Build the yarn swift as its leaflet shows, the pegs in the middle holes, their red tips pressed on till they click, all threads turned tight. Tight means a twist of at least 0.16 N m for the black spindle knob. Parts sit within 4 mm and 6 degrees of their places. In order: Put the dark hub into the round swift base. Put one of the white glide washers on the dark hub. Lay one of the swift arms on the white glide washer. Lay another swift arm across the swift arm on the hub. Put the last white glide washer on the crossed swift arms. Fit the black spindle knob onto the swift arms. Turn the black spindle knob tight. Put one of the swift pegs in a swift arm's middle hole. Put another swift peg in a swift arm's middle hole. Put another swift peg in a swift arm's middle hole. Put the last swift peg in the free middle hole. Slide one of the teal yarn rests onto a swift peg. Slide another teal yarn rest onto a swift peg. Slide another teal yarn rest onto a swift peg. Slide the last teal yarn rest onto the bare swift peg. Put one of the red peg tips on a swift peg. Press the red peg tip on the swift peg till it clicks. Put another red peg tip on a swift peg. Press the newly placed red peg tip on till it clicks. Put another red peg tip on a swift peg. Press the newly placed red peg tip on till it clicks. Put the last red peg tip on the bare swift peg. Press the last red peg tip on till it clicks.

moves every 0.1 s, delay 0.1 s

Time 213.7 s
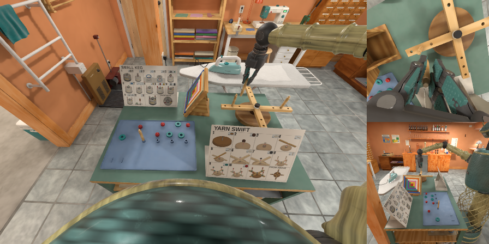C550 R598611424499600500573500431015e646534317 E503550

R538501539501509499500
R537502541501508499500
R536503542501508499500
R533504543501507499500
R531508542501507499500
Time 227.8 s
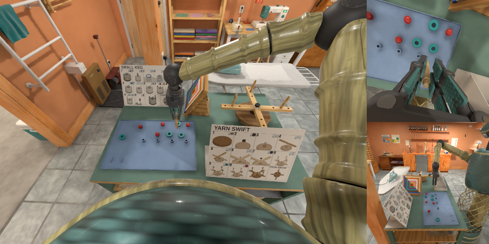C550 R499632375500600500600501492015e603525343 E503550

R556496504500504500500
R555495504500504500500
R556495504500505499500
R555495504500505499500
R556496504500505499500
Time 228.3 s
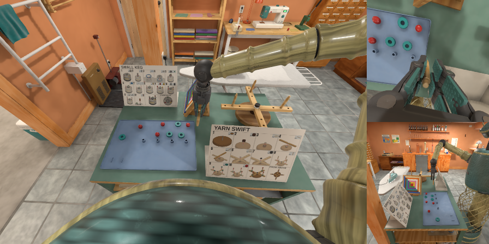C550 R529630378499600500599501483015e629525329 E503550

R555495504500505499500
R556495504499504499500
R556495504499504500500
R555495505500505500500
R555496505500505499500
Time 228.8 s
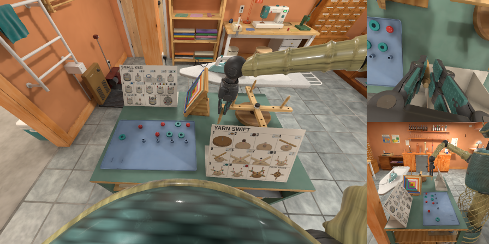C550 R559628380499600500597501475015e649529311 E503550

R556496505500504499500
R555495504500504499500
R555495504500504499500
R555495504500504499500
R555495504500504499500
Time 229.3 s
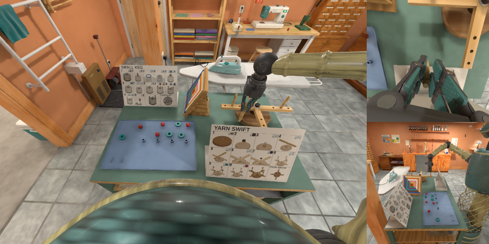C550 R589625382499600500595501468015e664534293 E503550

R556495505500504499500
R556495505500504500500
R554496505500504499500
R549503504500503499500
R541511503500502499500
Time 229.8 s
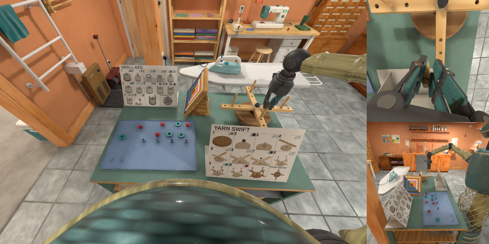C550 R619624384499600500592501461015e673540280 E503550

R527522503
R515530502
R506528500
R501520500
R499509500
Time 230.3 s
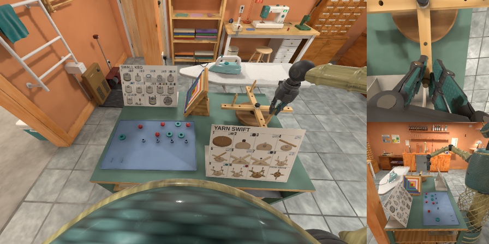C550 R628637385500600500592500460015e674545279 E503550

R498502500
hold
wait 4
R498499500
hold
hold
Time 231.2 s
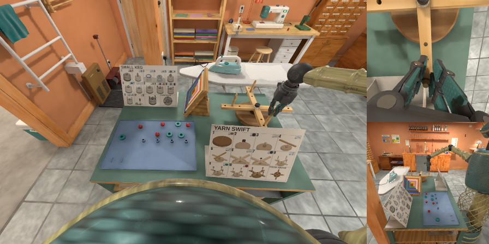C550 R627638385500600500592500460015e674545280 E503550

hold
R500503499
R501507500
R501509500
R500508500
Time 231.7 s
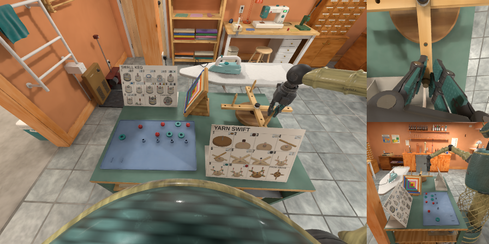C550 R627640385500600500592500460015e674546280 E503550

hold
hold
hold
R499503500
R499506500
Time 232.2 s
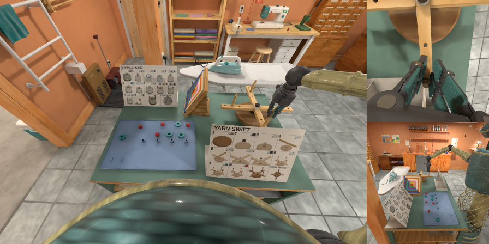C550 R627642385500600500592500460015e674546281 E503550

R500507500
R500506500500500500525
hold
hold
hold
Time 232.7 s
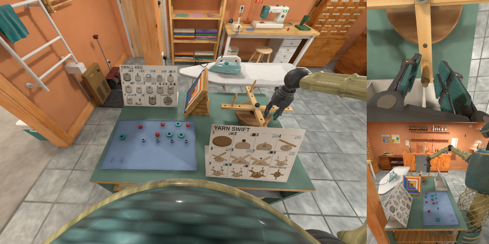C550 R628644385500600500592500460040e674547281 E503550

hold
hold
hold
hold
hold
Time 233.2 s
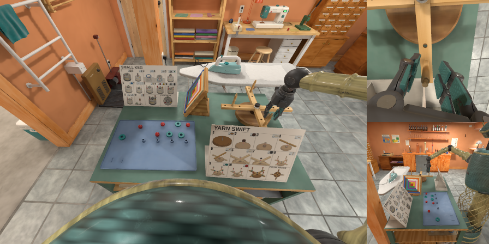C550 R628644385500600500592500460040e674547281 E503550

hold
hold
hold
hold
R499492500
R499482500
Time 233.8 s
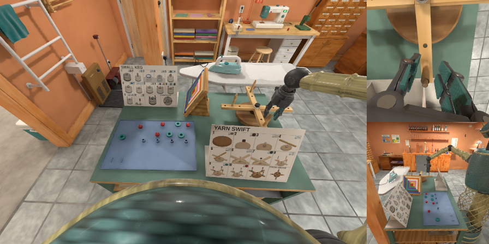C550 R628644385500600500592500460040e674547281 E503550

R497470499
R494463499
R484465499e499491498
R473475499500499500514
R461490498500498500500
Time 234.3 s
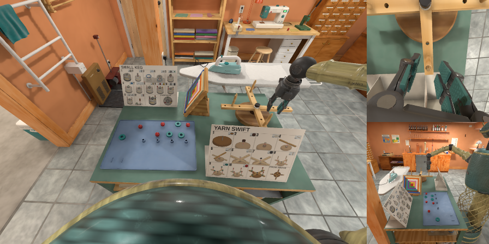C550 R623629385499600500592501460040e673543280 E503550

R451500498500497500500
R445507497500497500500
R443509497500497500500
R444509496500496500500
R444509496500495500500
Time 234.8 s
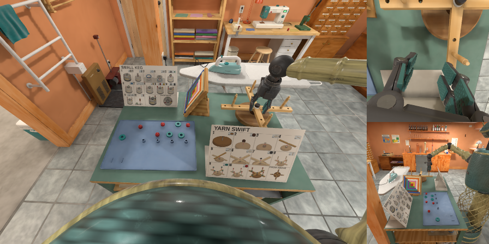C550 R596630383500600500594500466054e665536294 E503550

R444509496500496501500
R444509496500496501500
R444509496500495501500
R445509497500495500500
R444510497500496500500
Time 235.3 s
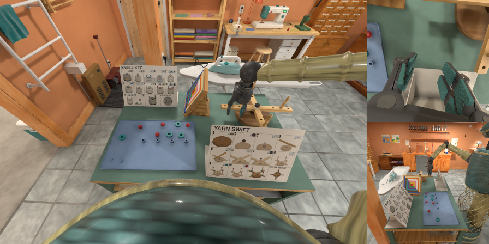C550 R566635381500600500596500474054e650532312 E503550

R444509497500496501500e468500533
R444509496500496501500
R445509496500495501500
R445509497500495500500
R444509497500496500500
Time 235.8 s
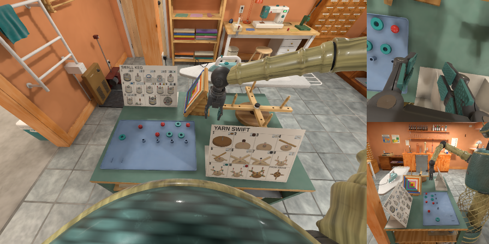C550 R536641380500600500598500482054e629531331 E503550

R444510497500496501500
R445512497500496501500
R449518497501497501500
R453527497501497500500
R463538498
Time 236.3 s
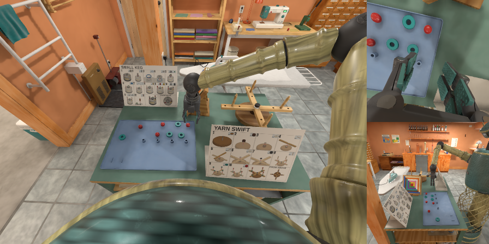C550 R508648378500600500599500488054e605534346 E503550

R475546498
R488548499500500501500
R497542500
R500532500
R501521500
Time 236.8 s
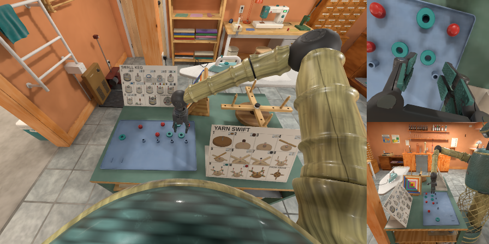C550 R498671377501600500599499490054e594548353 E503550

R501510500
R500503500
R500499500
hold
hold
hold
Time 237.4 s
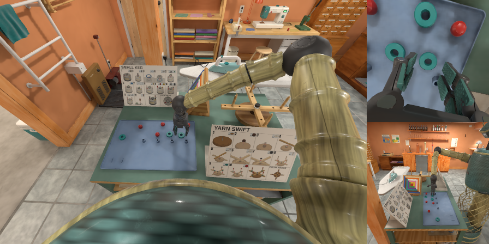C550 R498675378500600500599500489054e594549354 E503550

R500500500
R501500500
hold
R500500500
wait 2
R499505501
R499511502
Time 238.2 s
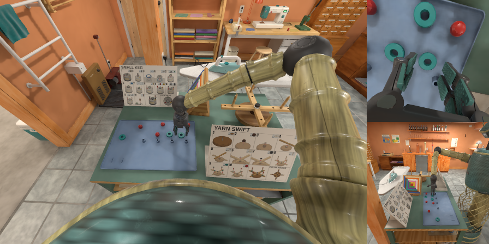C550 R498676378500600500599500489054e594550354 E503550

R500515502
R500515501
R499514500
R500511500
R500506500
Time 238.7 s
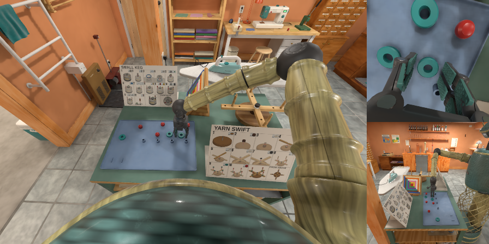C550 R498683378500600500599500489054e592555355 E503550

R500502500
hold
R500500500500500500480
hold
hold
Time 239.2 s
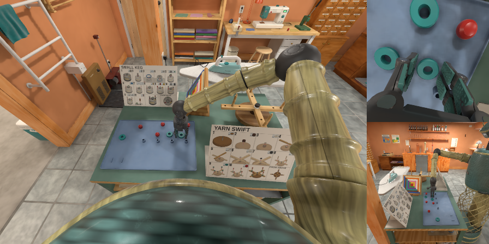C550 R498684379500600500599500489040e592555356 E503550

hold
hold
R500500499500500500494
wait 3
R500492500
R500483501
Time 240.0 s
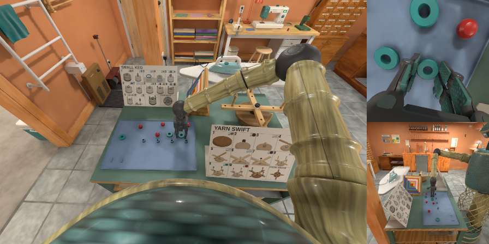C550 R498684378500600500599500489040e593554355 E503550

R503471501
R508462502
R517458504500501500500
R527459507500502500500
R538466509499504500500
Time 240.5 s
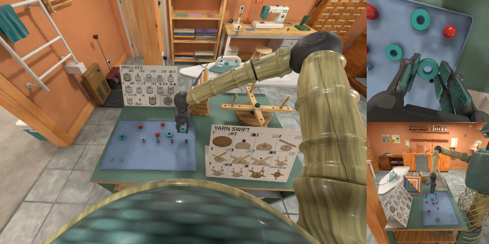C550 R504666380500600501599500488040e603542349 E503550

R545474511499506500500
R549481512500507500500
R550485512500507499500
R551487512500507499500
R551487513500507499500
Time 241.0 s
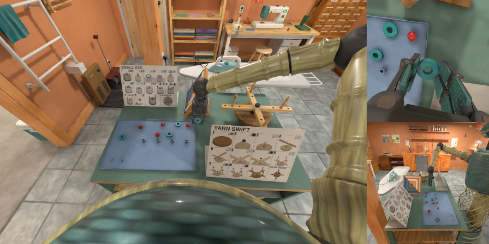C550 R529654386500600500597500477040e624536337 E503550

R551487513500507500500
R550486513500508500500
R550486512500508499500
R551487513500508499500
R550487513500508500500e528503475
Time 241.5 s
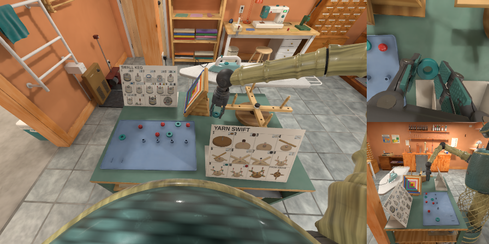C550 R556647393500600500593500464040e641535323 E503550

R550487512500508500500e526504476
R551486513500508499500
R551486513500508499500
R551486513500509499500
R551487512500509499500
